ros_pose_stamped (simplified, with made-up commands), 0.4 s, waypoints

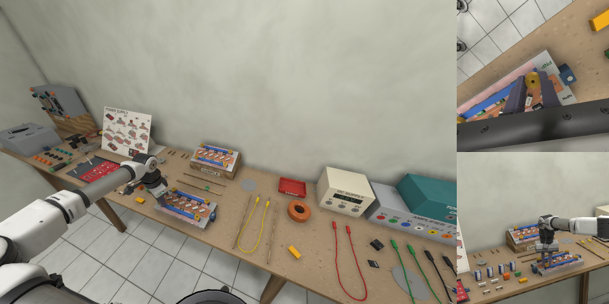R 728 158 60, 0 0 -100, 84 54 0, 22. Base. Camera 254 -22 632, 78 -21 -59, -25 -97 0
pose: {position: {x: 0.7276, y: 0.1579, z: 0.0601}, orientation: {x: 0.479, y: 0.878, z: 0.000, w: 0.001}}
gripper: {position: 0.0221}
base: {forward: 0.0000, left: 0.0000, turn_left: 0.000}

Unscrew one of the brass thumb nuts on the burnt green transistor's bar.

pose: {position: {x: 0.7278, y: 0.1580, z: 0.0600}, orientation: {x: 0.386, y: 0.923, z: 0.001, w: 0.001}}
gripper: {position: 0.0371}
base: {forward: 0.0000, left: 0.0001, turn_left: 0.000}
